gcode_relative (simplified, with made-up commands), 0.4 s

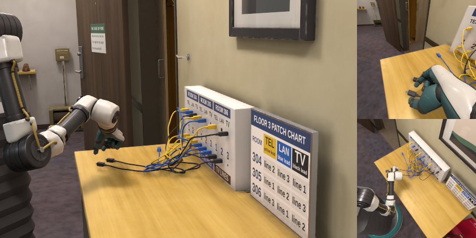R 408 -176 67, 0 54 -84, 100 1 0, 15, tips 15 26 125, 15 69 125, 6 44 74, -10 40 66, -22 39 59. Base. Camera -886 -1275 496, 84 50 -19, 51 -86 -2

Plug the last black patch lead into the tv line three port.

G91 G1 X-0.3 Y1.2 Z-13.2 A0.2 B0.1 C-0.6 S15.5
